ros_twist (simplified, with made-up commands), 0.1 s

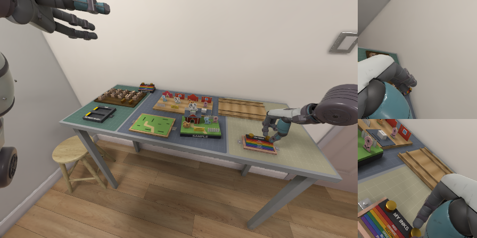R 701 -318 49, -2 0 -100, 97 24 -1, 6, tips 21 39 153, 24 76 155, 9 54 84. L 657 299 446, 76 -62 -21, -54 -77 33, 119, tips 21 14 152, 30 -130 154, 6 -130 154. Base. Camera 250 12 454, 78 11 -62, 14 -99 0

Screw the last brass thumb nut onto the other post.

right_twist: {linear: {x: 0.000, y: 0.000, z: 0.000}, angular: {x: -0.04, y: 0.01, z: -1.42}}
right_gripper: {position: 0.000}
right_thumb: {thumb_x: 0.000, thumb_y: 0.000, thumb_z: 0.000}
right_index: {index_x: 0.000, index_y: 0.000, index_z: 0.000}
right_middle: {middle_x: 0.000, middle_y: 0.000, middle_z: 0.000}
left_twist: {linear: {x: 0.000, y: 0.000, z: 0.000}, angular: {x: 0.00, y: 0.00, z: 0.00}}
left_gripper: {position: 0.119}
left_thumb: {thumb_x: 0.000, thumb_y: 0.000, thumb_z: 0.000}
left_index: {index_x: 0.000, index_y: 0.000, index_z: 0.000}
left_middle: {middle_x: 0.000, middle_y: 0.000, middle_z: 0.000}
cmd_vel: {linear: {x: 0.000, y: 0.000}, angular: {z: 0.00}}
